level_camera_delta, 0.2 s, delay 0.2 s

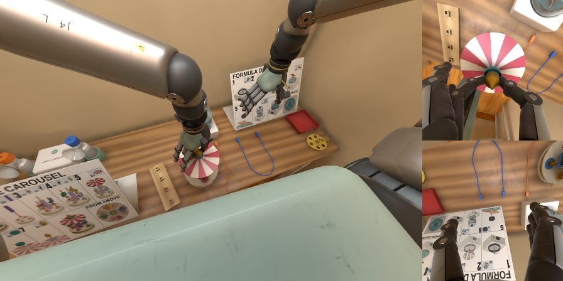R 200 400 407, 0 100 0, -96 0 -27, 126, tips 0 -75 145, 23 74 147, 0 74 147, -23 74 147. L -46 454 227, 0 100 -2, 80 1 60, 18, tips 0 18 144, 23 -79 145, 0 -17 146, -23 -79 145. Base. Camera 667, 0 86 52, 100 0 0

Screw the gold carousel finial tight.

R500500500500500500500 L500501500500498500503t500501500i500500500m500499501r500500500 B500500500
